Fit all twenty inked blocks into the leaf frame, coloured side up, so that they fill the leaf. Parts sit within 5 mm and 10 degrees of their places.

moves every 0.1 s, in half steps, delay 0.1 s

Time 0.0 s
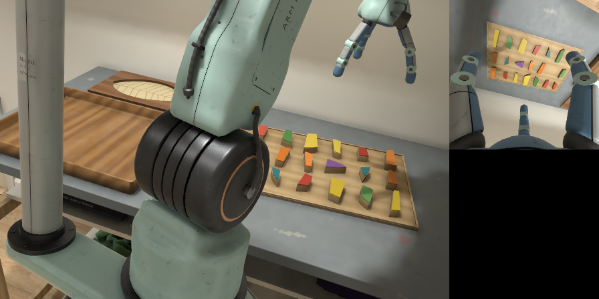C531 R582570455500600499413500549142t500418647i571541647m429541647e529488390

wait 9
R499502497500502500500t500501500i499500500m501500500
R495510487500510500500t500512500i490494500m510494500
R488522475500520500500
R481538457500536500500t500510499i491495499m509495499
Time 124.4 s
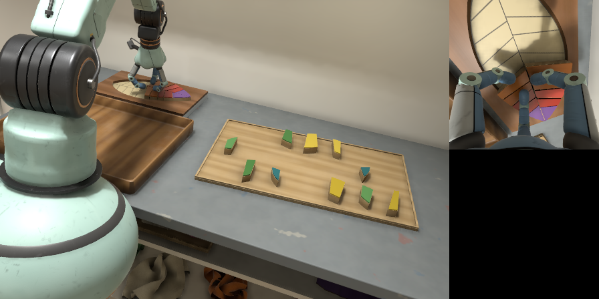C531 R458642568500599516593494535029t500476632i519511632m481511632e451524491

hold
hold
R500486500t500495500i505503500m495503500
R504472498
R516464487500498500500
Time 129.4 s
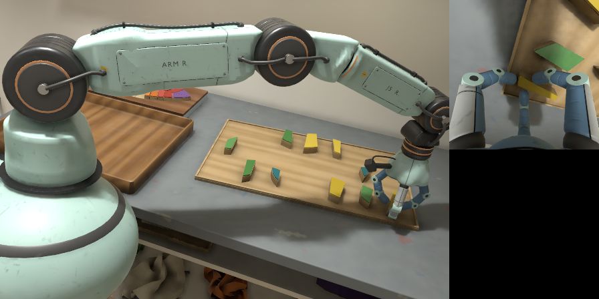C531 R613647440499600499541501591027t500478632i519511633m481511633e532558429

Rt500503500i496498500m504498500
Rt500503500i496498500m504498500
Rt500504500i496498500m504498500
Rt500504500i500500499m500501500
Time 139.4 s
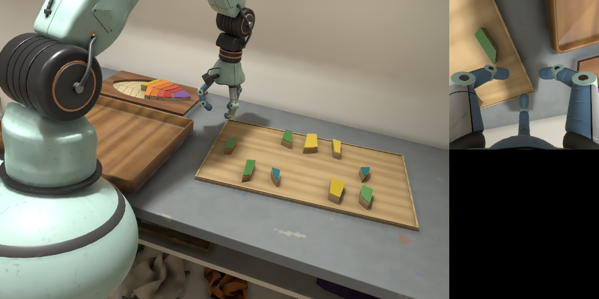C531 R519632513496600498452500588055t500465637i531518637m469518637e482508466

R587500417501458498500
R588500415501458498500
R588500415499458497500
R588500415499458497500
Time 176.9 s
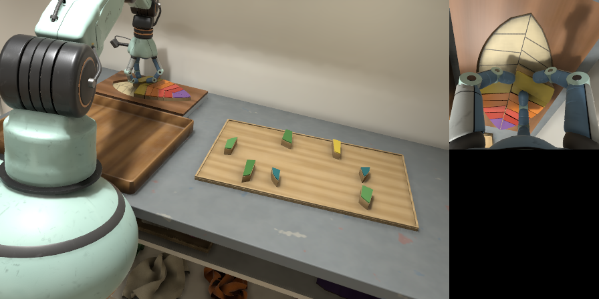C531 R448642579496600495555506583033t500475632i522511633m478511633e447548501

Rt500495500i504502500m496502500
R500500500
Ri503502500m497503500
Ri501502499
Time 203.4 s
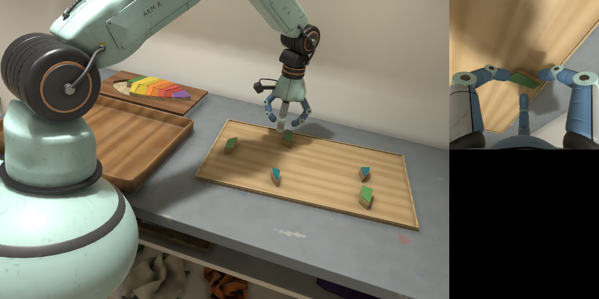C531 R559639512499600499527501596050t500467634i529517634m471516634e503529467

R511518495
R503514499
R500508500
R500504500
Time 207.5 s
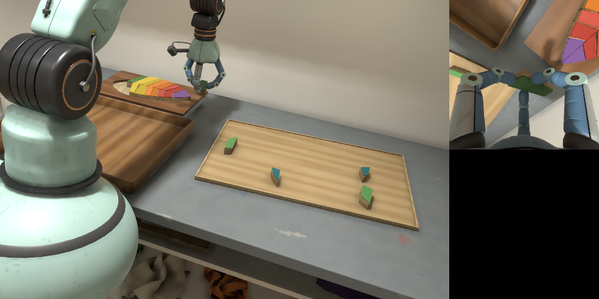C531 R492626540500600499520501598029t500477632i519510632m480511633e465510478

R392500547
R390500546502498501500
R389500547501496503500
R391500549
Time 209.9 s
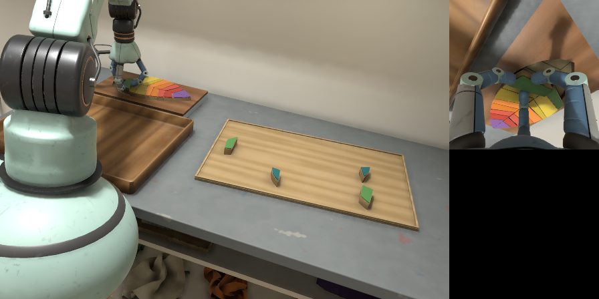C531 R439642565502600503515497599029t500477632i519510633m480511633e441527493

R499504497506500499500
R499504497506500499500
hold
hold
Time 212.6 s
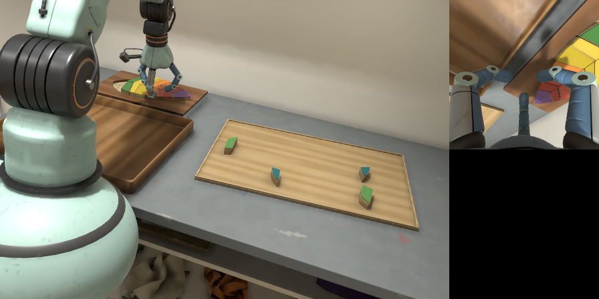C531 R471633536500600505516495599044t500470632i526515633m474515633e459505475

R591500422
R589502421496500499500
R590500423496500499500
R591500422
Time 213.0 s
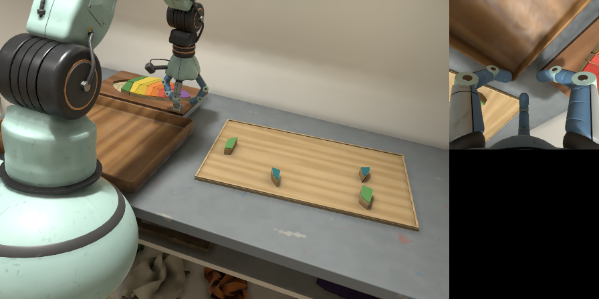C531 R490633519500600503516497599045t500470632i526515633m474515633e468502468

R591500422496500499500
R588502422
R581516429
R568530440497502501500
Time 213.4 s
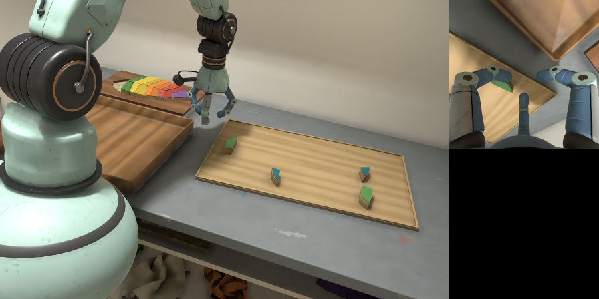C531 R509633502500600501516499599045t500470632i526515633m474515633e477501462

R554532454
R536528469497500498500
R520522482
R508518491
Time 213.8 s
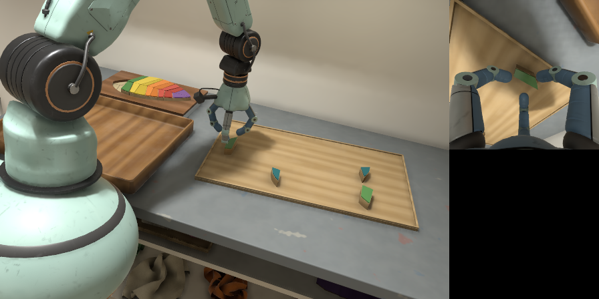C531 R519640493499600499517501599045t500470632i526515633m474515633e484505462

R504512498
R502510501
hold
hold
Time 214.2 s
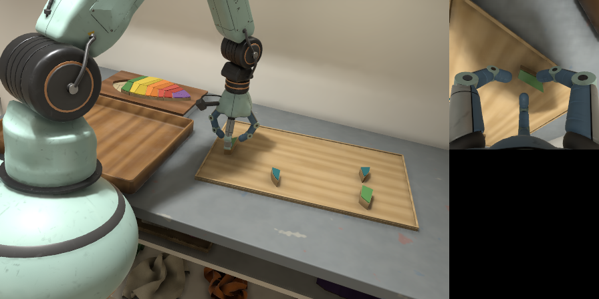C531 R520642493500600499517501599045t500470632i526515633m474515633e485507462

hold
R498510499t500503500i495498500m505498500
R499520502
R499522502t500506501i495497500m505498500
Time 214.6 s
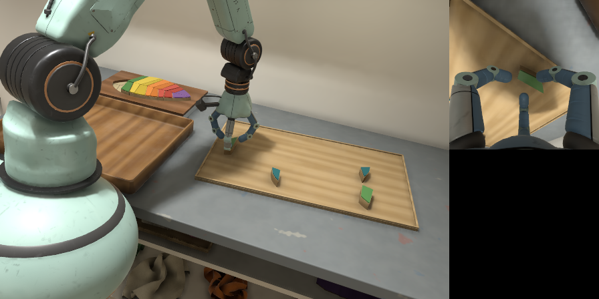C531 R520644493500600499517501599041t500471632i524514633m476514633e486508463

R500514500i496497500m504497500
Rt500504500i496497500m504497500
R500502500t500503500i495497500m504497500
Rt500503500i495497500m505497500
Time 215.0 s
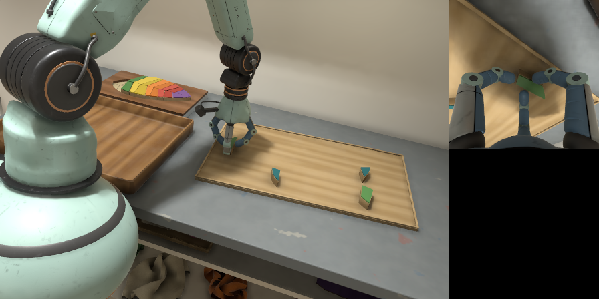C531 R520646493500600499517501599029t500477633i519511633m481511633e487509464

Rt500503500i495497500m505498500
Rt500504500i499500500m501500500
Rt500504499
Rt500501498i496498497m504498497
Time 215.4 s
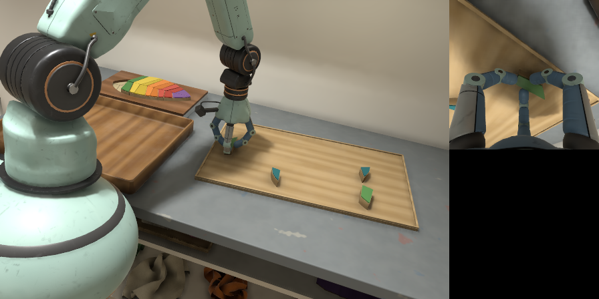C531 R520646493500600499517501599023t500480633i517510634m483510633e487509464

Rt500502498i493496496m507496496
Ri492496495m508496495
Ri492497496m508497496
R500498500
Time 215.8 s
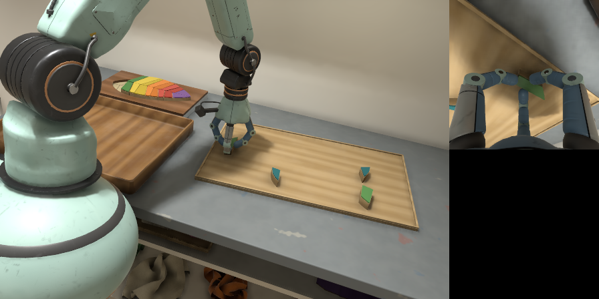C531 R520646493500600499517501599023t500480632i517509633m483509633e487509464

R500492500m508498496
R500482500
R500470500
R499460502
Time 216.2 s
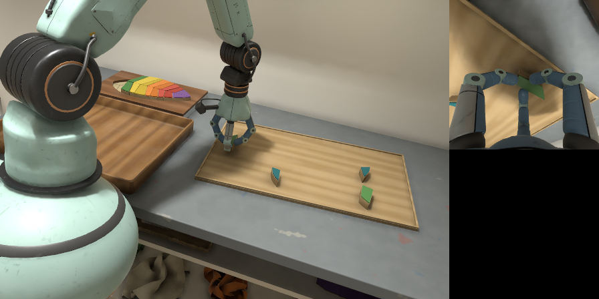C531 R520643493500600499517501599023t500480632i517509633m483509633e485507463

R485452514
R471450531499504502500
R452452552499508502500
R435454569499508502500
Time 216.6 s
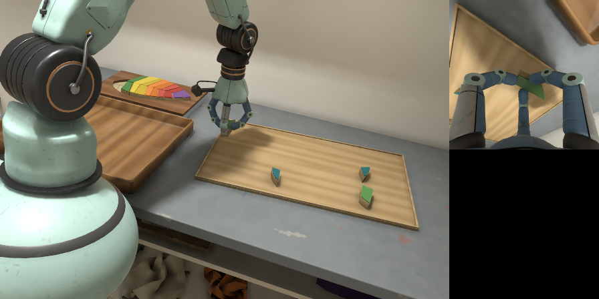C531 R514632499500600499520501598023t500480632i517509633m483509633e478501461

R423460580499510502500m508499496
R418468587499512502500
R417482588499510502500
R417494588499510502500
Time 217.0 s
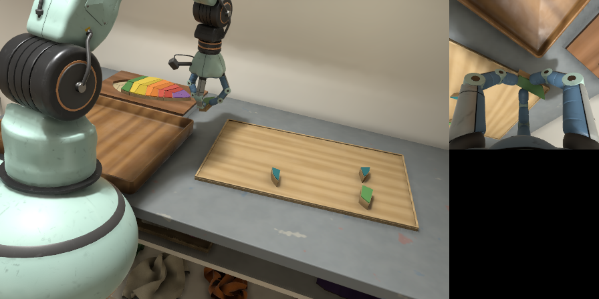C531 R497625517500600498527502596023t500480632i517509633m483509633e468500466

R417500588500512500500
R416500590502512501500
R418500587501510503500
R418500587499510502500
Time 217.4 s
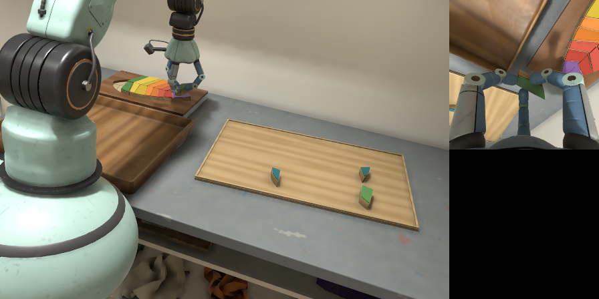C531 R479625536499600497535503594023t500480632i517509633m483509633e461506475

R417500588499512502500
R418500587502512501500t500501499
R417500588502512501500m509499496
R417500588500510500500
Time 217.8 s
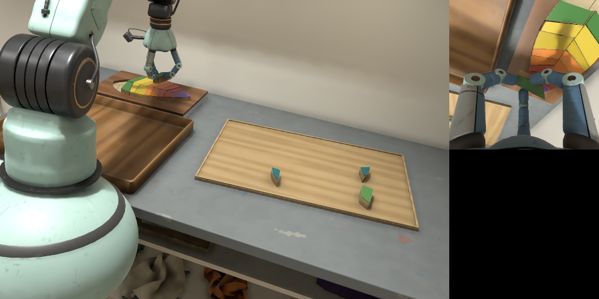C531 R461625555499600496543504590023t500480632i517509633m483509633e453516486

R417502588499510502500i491498495
R419504585501512503500m508499496
R427522578502510501500
R436538568500508500500
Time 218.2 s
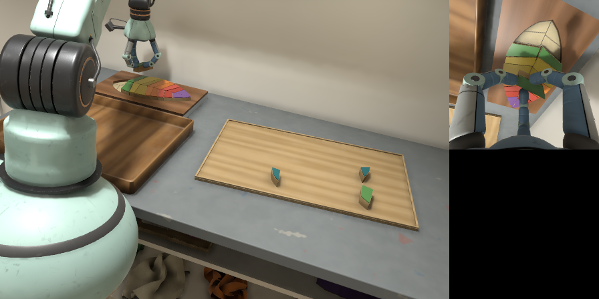C531 R444627574499600495550505586023t500480632i517509633m483509633e444533496

R452538552500506500500
R467528538502504501500t500501500
R481522521
R492520509502502501500
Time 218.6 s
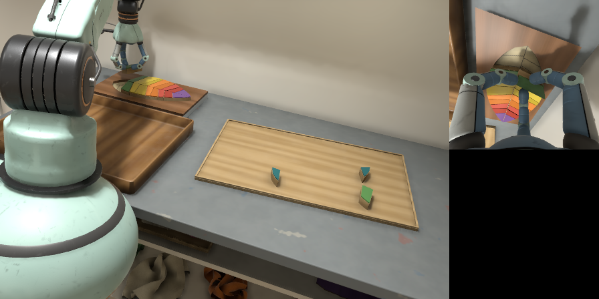C531 R436634582498600494553506584023t500480632i517509633m483509633e440549502

R498512503
R502508501
hold
R501502498
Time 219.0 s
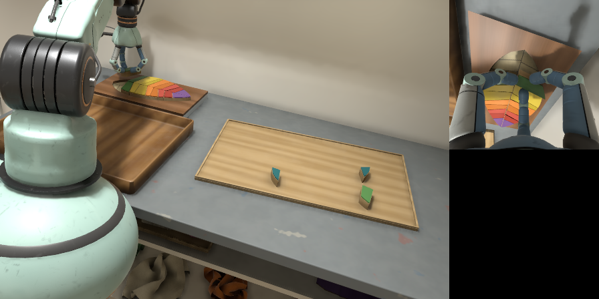C531 R436636583498600495554505584023t500480632i517509633m483509633e440550502

hold
R500500500
R499502502501500498500
R498516499
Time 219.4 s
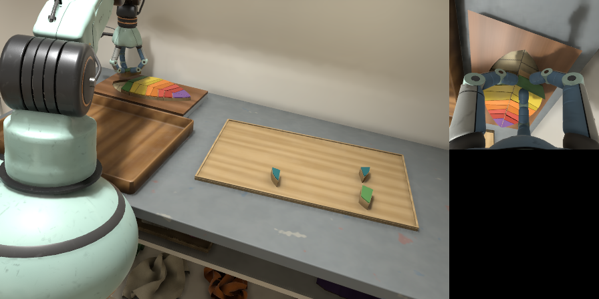C531 R436636583498600495554505584023t500480632i517509633m483509633e440550502

R498526499
R501522498498500499500
R504510498
R501506498
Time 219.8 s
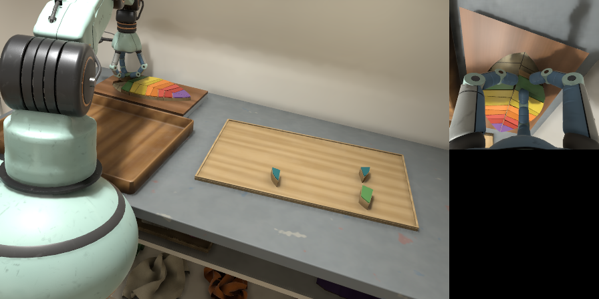C531 R436640582499600495554505584023t500480632i517509633m483509633e439552503

R501508498
R500510500
R500508500
R501504503496500502500
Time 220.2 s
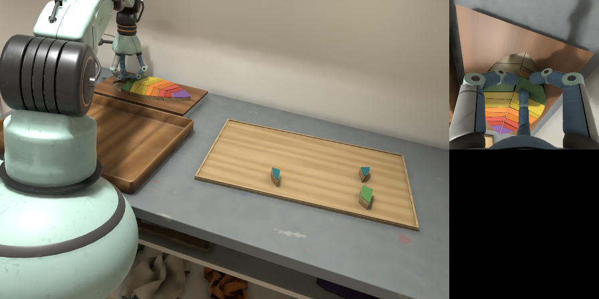C531 R436642582499600495554505584023t500480632i517509633m483509633e439553503

R502500504494500505500
R502500501495500504500
Rt500501500
Rt500500501
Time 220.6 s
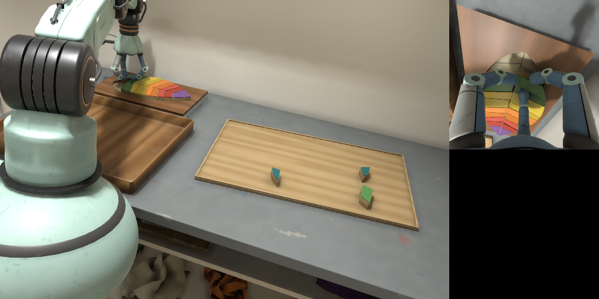C531 R436642582497600492554509584023t500480632i517509633m483509633e440558504

hold
Rt500500499i493499496m507499497
Rt500500499i497500499m502500499
Rt500499499i501501500m499501500
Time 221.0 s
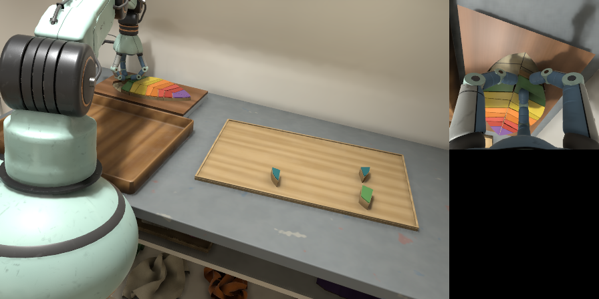C531 R436642582497600492554509584023t500480632i517509633m483509633e440558504

Rt500497500i503502500m497502500
Rt500496500i504502500m496502500
Ri504502500m496502500
Rt500499500
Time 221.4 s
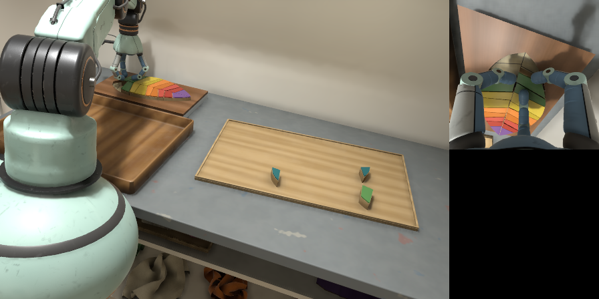C531 R436642582497600492554509584031t500476632i520511633m480511633e440558504

Ri501501499m500501499
Ri500501499
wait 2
R500488500t500494500i505503500m495503500
R503472499t500491501i507505501m492505501
R516462487500496500500m493504501
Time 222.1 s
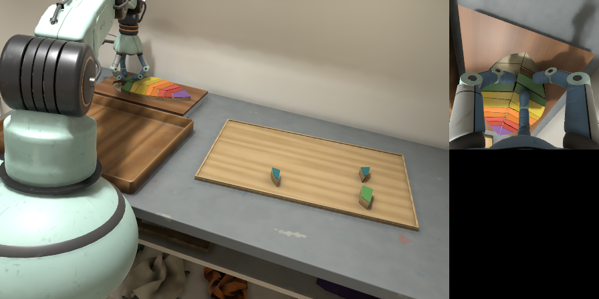C531 R436640582497600492554509584037t500473632i523513633m477513632e440556503

R535462473500492500500
R560468456502488501500i502501500
R577480441502484501500i501500500
R589490431502480501500
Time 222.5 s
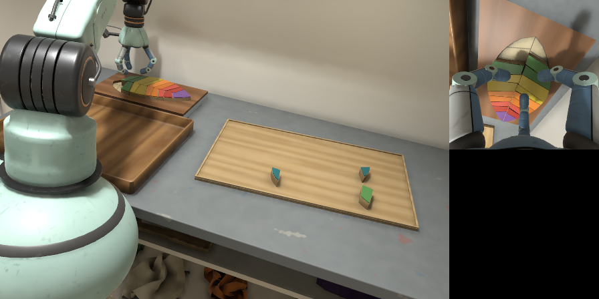C531 R446633575497600492548508587049t500467633i528517633m472516633e447537498

R598498425502478501500
R601500424500478500500
R598500425500480500500
R600500423500480500500
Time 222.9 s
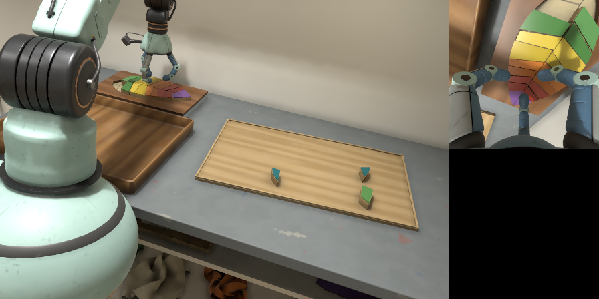C531 R467633559497600493533507594049t500467633i528516633m472516633e457523489

R600500423500478500500
R601500424500478500500
R601500424500478500500
R600500423500478500500
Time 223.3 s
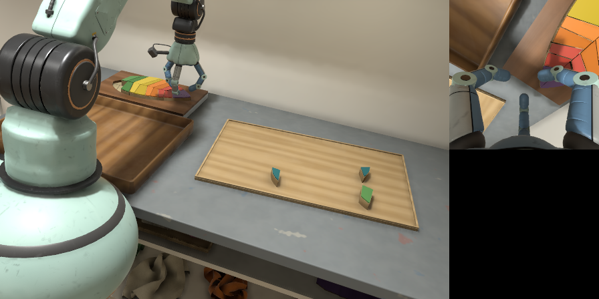C531 R488633542497600494517506598049t500467633i528516633m472516633e468515481

R598500425501480498500
R600498423501480498500
R600500423500478500500
R598500425500478500500
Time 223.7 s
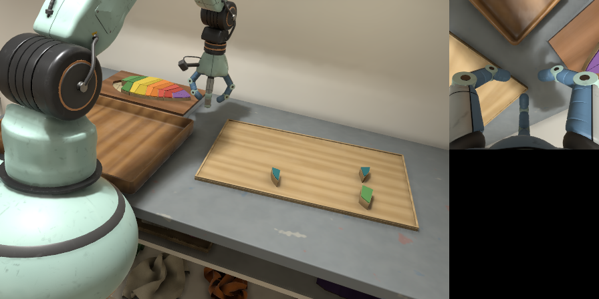C531 R510632526498600495501505600049t500467633i528516633m472516633e478512473

R598500425501478498500
R602500422501478498500
R600500423501478498500
R600500423501478498500
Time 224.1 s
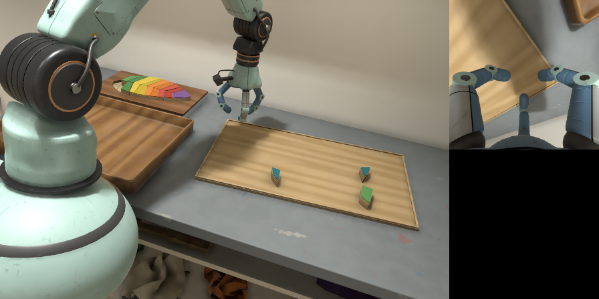C531 R531633509498600496485504599049t500467633i528516633m472516633e488512465

R598500425501480498500
R600500423500480500500
R598500422500478500500
R600500423501478498500
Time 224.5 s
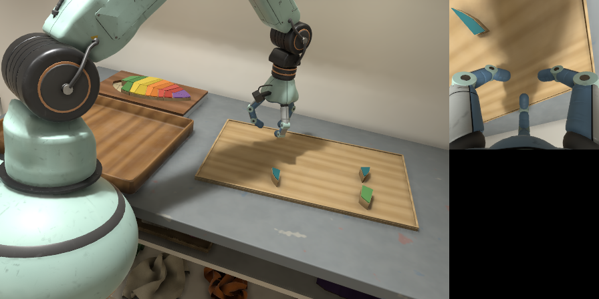C531 R552633493498600497469502595049t500467633i528516633m472516633e499515457

R600500423501478498500
R600500423501478498500
R597500423501478498500
R598500422501478498500
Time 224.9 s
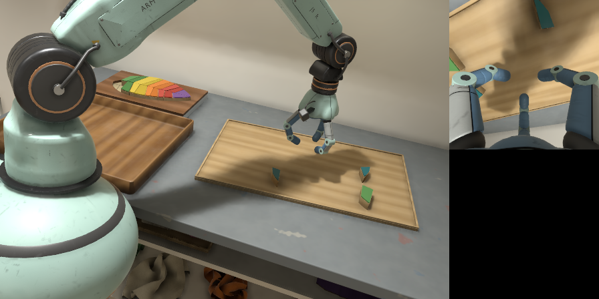C531 R574633476498600498454501589049t500467633i528516633m472516633e511521449

R597504423501480498500
R588520432499482497500
R577536441499484497500
R557536457501488498500
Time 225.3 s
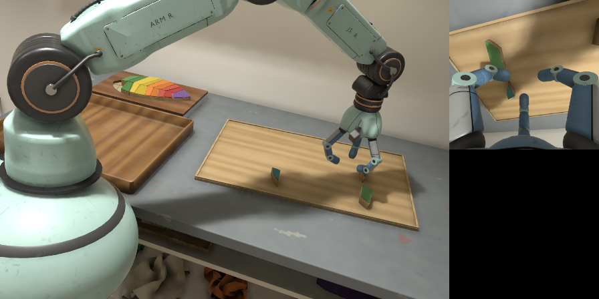C531 R594635460498600499441500581049t500467633i528516633m472516633e522534440

R539528469501492498500
R521520483
R510518492499498497500
R503514499
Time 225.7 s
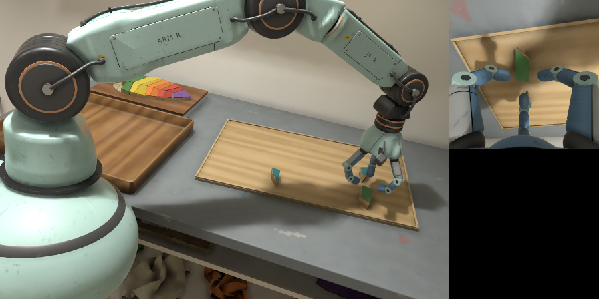C531 R601641454499600499437500578049t500467633i528516633m472516633e526542438

R502508501
hold
R500502500
hold
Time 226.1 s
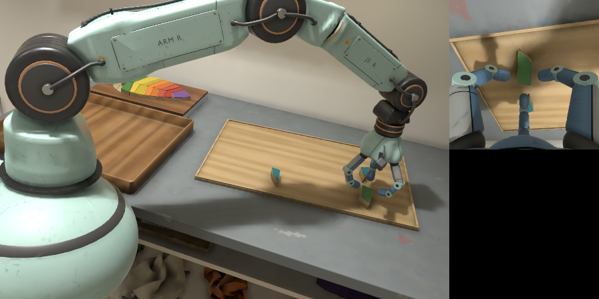C531 R602643454499600499436500577049t500467633i528516633m472516633e526542438

hold
R500510500t500505499i496497499m504498499
R500520500
R500522500
R500514500i495498500m504497500
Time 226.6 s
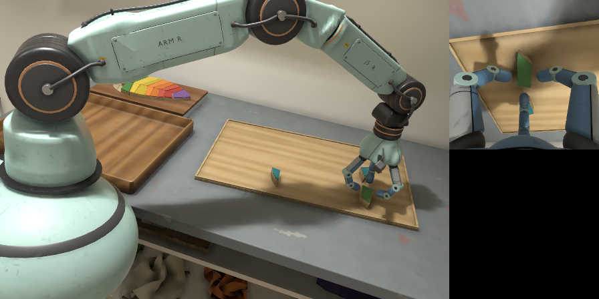C531 R602645454499600499436500577042t500471633i525514633m475515632e526544438

R500506500t500506500m504498500
Rt500507500i496498500m504498500
Rt500505500i496497500m504498500
Rt500503500i496497500m504498500
